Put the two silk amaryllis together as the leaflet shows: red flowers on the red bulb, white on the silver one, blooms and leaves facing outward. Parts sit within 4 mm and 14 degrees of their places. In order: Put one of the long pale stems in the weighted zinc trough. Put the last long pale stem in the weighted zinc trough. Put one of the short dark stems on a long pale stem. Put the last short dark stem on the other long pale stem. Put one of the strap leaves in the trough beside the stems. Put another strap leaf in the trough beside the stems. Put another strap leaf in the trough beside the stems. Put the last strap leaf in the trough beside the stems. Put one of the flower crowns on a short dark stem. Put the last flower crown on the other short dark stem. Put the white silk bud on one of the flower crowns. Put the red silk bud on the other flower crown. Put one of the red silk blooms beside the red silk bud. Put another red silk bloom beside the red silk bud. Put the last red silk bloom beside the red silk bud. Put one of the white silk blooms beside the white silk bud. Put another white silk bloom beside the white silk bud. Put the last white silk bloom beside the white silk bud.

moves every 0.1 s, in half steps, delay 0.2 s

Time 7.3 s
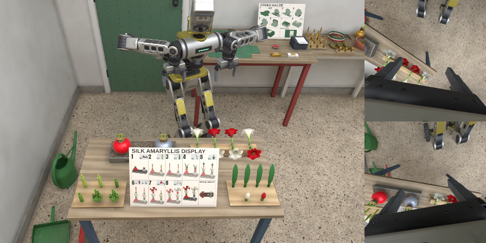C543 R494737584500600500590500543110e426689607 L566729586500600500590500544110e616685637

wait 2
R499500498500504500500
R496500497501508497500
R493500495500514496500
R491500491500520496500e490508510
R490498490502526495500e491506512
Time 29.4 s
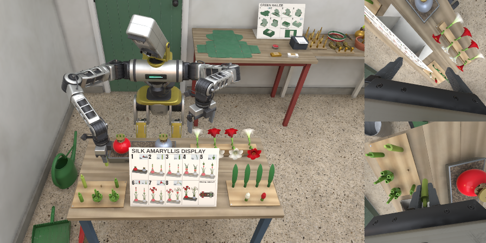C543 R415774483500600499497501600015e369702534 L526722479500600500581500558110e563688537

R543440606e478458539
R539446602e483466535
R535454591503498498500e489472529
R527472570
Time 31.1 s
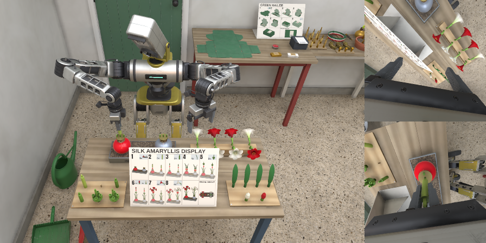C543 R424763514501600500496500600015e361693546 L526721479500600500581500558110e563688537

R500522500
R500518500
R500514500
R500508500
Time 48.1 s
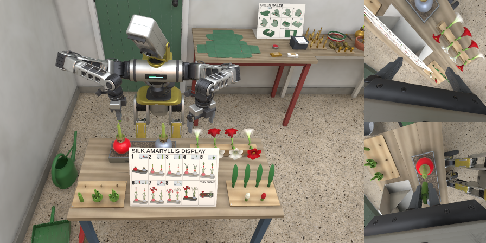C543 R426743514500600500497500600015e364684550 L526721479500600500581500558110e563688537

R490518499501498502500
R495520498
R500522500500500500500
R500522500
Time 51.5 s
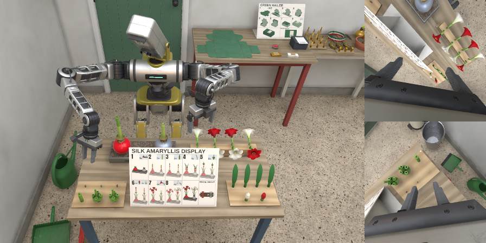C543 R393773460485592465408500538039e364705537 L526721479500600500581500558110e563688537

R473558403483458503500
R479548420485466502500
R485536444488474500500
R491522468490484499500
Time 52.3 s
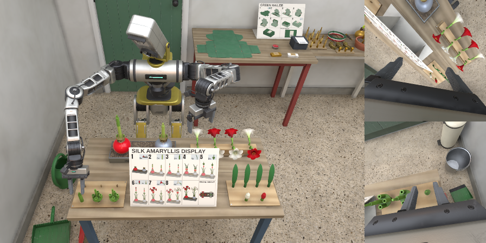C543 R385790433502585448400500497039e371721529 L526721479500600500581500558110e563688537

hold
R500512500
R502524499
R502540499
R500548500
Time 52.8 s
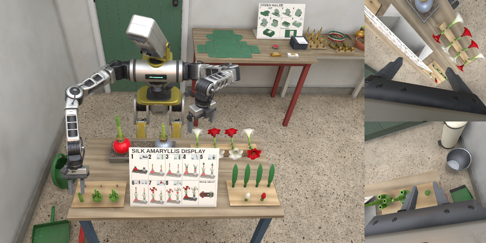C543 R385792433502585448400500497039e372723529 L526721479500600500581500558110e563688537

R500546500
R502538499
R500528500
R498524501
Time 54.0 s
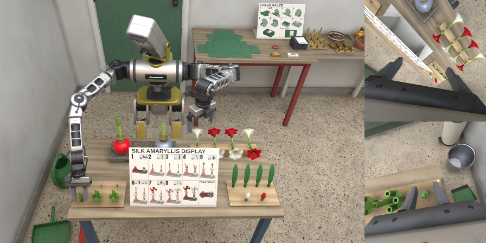C543 R386806433502585448400500497025e375731527 L526721479500600500581500558110e563688537

hold
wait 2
R500486500
R502472499
R504460503500496500500
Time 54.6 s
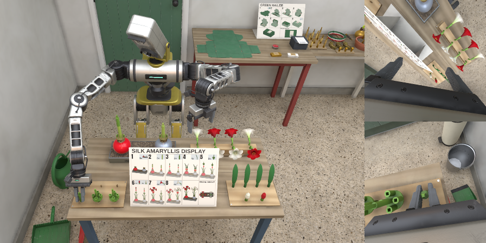C543 R386805433502585448400500497015e375730528 L526722479500600500581500558110e563688537

R512456509501488502500
R532448525502476499500
R554444543502466499500
R573442560500462500500e458456535
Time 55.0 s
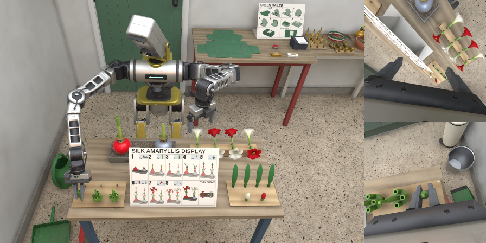C543 R387797434504585448400500491015e370724530 L526722479500600500581500558110e563688537

R585440570500460500500e464452534
R589442574502460499500
R593444576502460499500
R593444576502460499500
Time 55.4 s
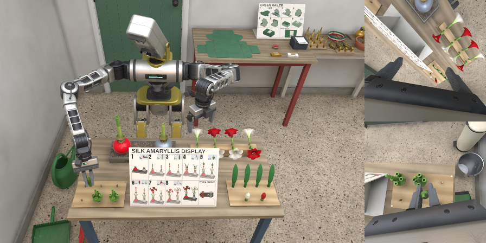C543 R403784447519585451407500464015e362715537 L526722479500600500581500558110e563689537

R592446579502460499500
R592446579502462499500
R592448579500462500500
R592448579500462500500
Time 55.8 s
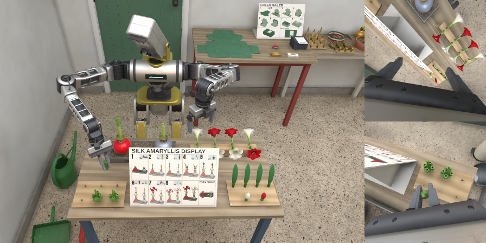C543 R422772464532585459421500439015e359710541 L526721479500600500581500558110e563688537

R592448579502462499500e511470496
R592448579502462499500
R592450579502462499500
R592450579502462499500
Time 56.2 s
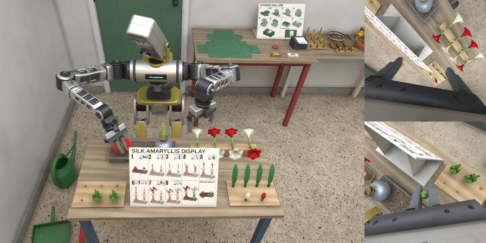C543 R444760483543585470443500418015e362705540 L526722479500600500581500558110e563689537

R590450580502462499500
R590450580501460497500
R588452579499458498500
R583458575500458500500e552470474
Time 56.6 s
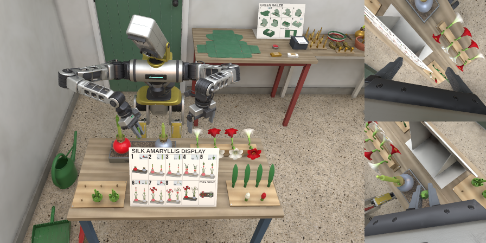C543 R463749500550585484468501405015e369700535 L526721479500600500581500558110e563688537

R572464568500460500500e554476474
R552478549502468499500
R530492529502476499500
R514498513502486499500
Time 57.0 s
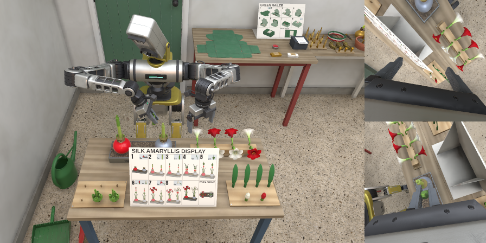C543 R478742514552585498496500400015e379695530 L526721479500600500581500558110e563688537

R505500504499494498500
hold
R499500498500500500500
hold
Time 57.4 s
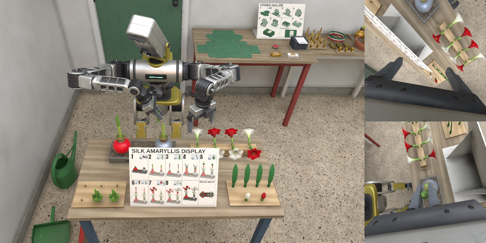C543 R480741516553585502503500400015e380696529 L526722479500600500581500558110e563688537

hold
R512500500
R523502501
R528510501
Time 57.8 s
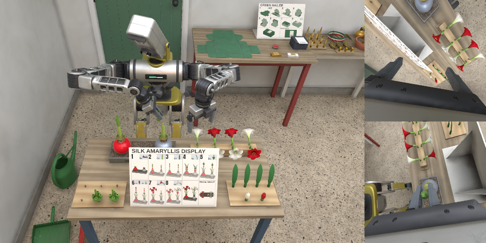C543 R481741515553585502503501400015e381696529 L526721479500600500581500558110e563688537

R523516501
R513520502
R504522500
R500524500
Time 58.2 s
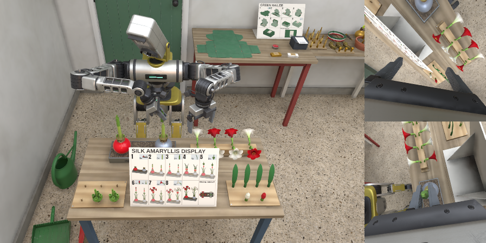C543 R485744516552585502503501400015e385696526 L526722479500600500581500558110e563688537

R500524500
R500522500
R500518500
hold
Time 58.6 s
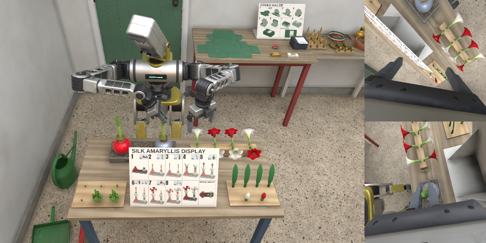C543 R486749516553585502503501400015e385699526 L526721479500600500581500558110e563688537

hold
R500500500
hold
R500500500500502500521 L500500500500502500460
L503504501501510497460
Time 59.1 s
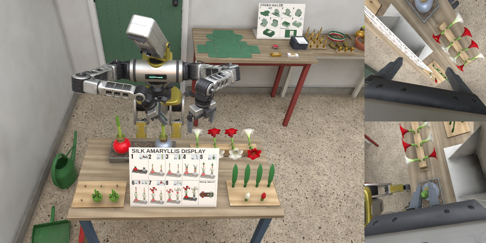C543 R486751516553585502503501400015e385699525 L526721479500600500581500558110e563688537

R500498500500500500500 L509508500503520496460
R500486500 L521520500505536493460
R500470500 L534534499506550490460
R500452500 L547550499504562486500
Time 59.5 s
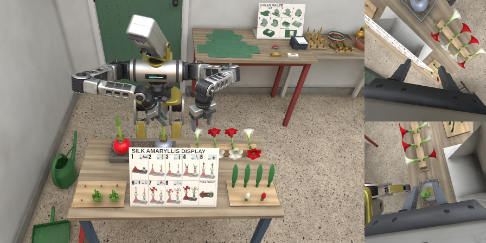C543 R486749516553585502502501400036e385699526 L529724479504600502591495541030e563690537

R498444501 L558558497503568485500e532524512
R484448500500506504500 L564564496502570483500e538524518
R465460494500512509500 L565566494500570484500
R435476486502518515500e468472529 L565568494496570484500
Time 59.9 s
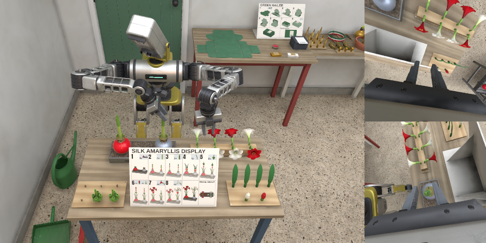C543 R483738516551586500499501400036e385694528 L542737479516599499598484492030e570695539

R409492477502520520500e454480537 L567570493494570485500
R392504471502524520500 L564568492494570485500
R383514462503524521500 L563568490492570486500
R382518456503524521500 L560568489489572488500
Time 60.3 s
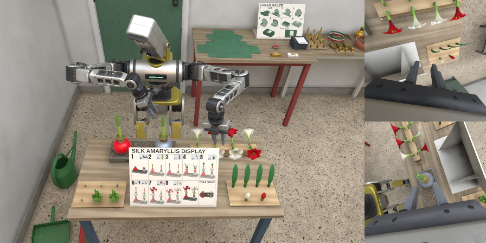C543 R464737510539592494483501401036e375691535 L555752477523596485580473446030e580703545

R386520451504522520500 L560568489487570489500e547536556
R387524449506522519500 L556566489487570489500e542532559
R387526446506522519500 L550564488486570492500
R389526445505520518500e476512518 L543558490485564494500
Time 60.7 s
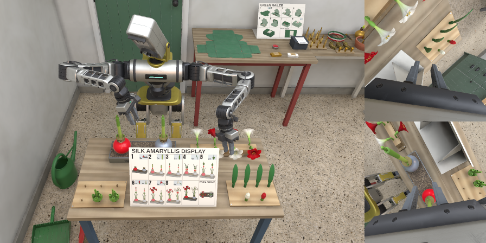C543 R442740501526596492469501405036e365694541 L566765475518593467546463419030e590711557

R391528444505520518500 L534548490486558496500
R391528444507520517500 L520532491490544499500
R394530445509520516500 L510518492493530499500
R403528449507520517500 L504508495
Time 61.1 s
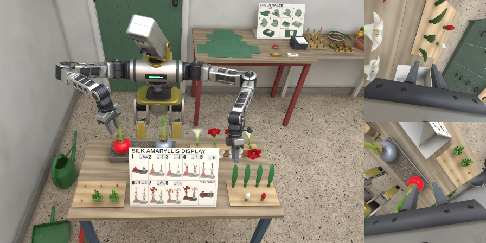C543 R419746490513599494455501411036e361697544 L574775473505589454509454412030e594717566

R417524457506518515500 L502502499498504501500
R437518469507516512500 L500500500
R456514479506512510500 L500500500500500500500
R478508489e508494493
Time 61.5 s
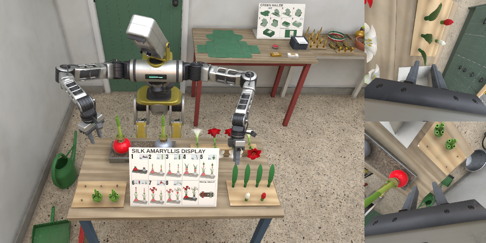C543 R401751480503600499443501418036e361700542 L574776472501588452503452412030e595718567

R495502496499502503500
R502498499
hold
L499502498
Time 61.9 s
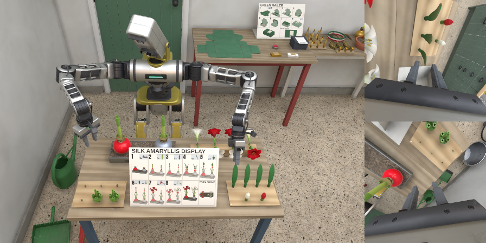C543 R398752479500600500441500419036e362699542 L574776472502588452503452412030e595717567

L499510494
L499520489
L499532482
L499540478
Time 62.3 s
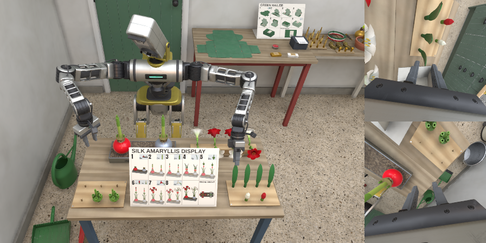C543 R398752479500600500441500419036e362699542 L574779471502588452503452412030e594718565

L499540478
L499534482
L499526487
L501520490
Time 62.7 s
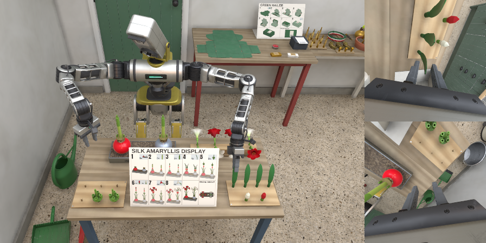C543 R398752479500600500441500419036e362699542 L574786467501588452503452412030e592720560

L501514493
L500510496
hold
hold
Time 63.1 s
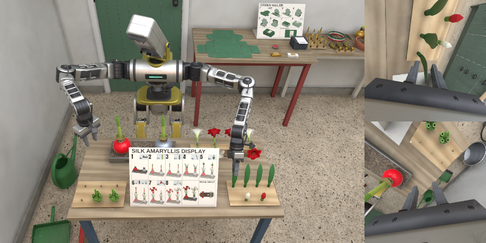C543 R398752479500600500441500419036e362699542 L574790465501588452503452412030e591721558

L502500499502500499470
hold
L499500498500500500500
hold
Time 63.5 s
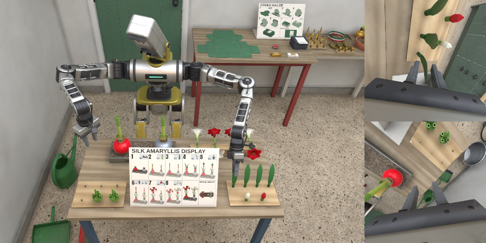C543 R398752479500600500441500419036e362699542 L574790465502588453503453412004e591721557

hold
hold
L501486502
L499474503
L498462505
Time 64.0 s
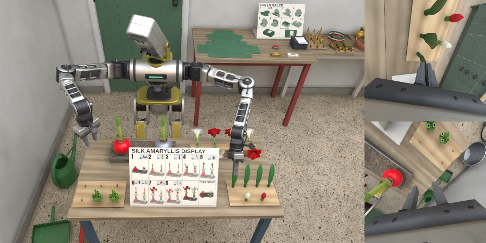C543 R398752479500600500441500419036e362699542 L574789465502588453503453412004e591720558

L492460511500502500500
L479456528500508500500
L462454546500514500500
L443452566500528500500
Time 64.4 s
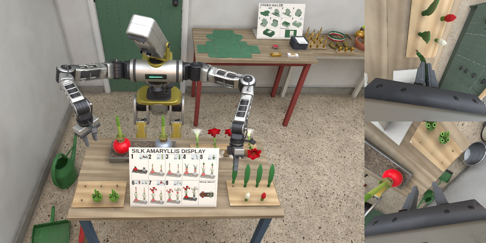C543 R398752479500600500441500419036e362699542 L572781468501588453501453412004e593719561

L428454577503542501500
L415454577503554501500
L408456574503560501500
L403458568503564501500e502486515
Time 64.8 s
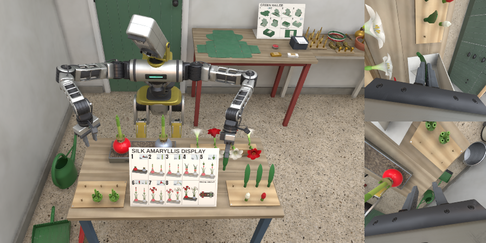C543 R398752479500600500441500419036e362699542 L555769485485588455472453416004e597718572

L398458559502568499500e497482495
L392458553502568499500
L389460551503566501500
L389460548503564501500
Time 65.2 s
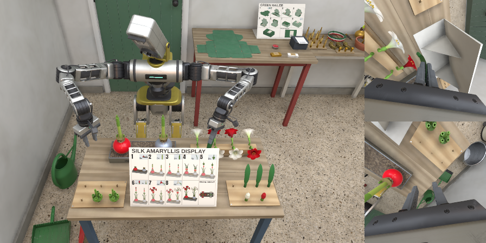C543 R398752479500600500441500419036e362699542 L536761496470589466439454435004e596715572

L389462548502562499500
L389464548502558499500
L394464548500552500500e463466438
L404468545500544500500e462464444
